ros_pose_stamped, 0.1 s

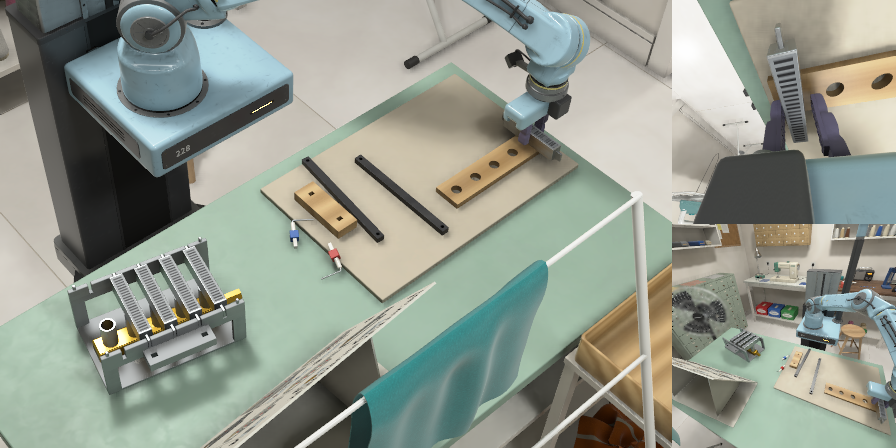R 616 391 45, 0 0 -100, 1 -100 0, 27. Camera 1408 -803 1369, -48 45 -75, 66 75 3
pose: {position: {x: 0.6163, y: 0.3909, z: 0.0448}, orientation: {x: 1.000, y: 0.003, z: 0.000, w: 0.001}}
gripper: {position: 0.0271}

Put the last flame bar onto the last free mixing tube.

pose: {position: {x: 0.6162, y: 0.3909, z: 0.0448}, orientation: {x: 1.000, y: 0.003, z: 0.000, w: 0.001}}
gripper: {position: 0.0001}
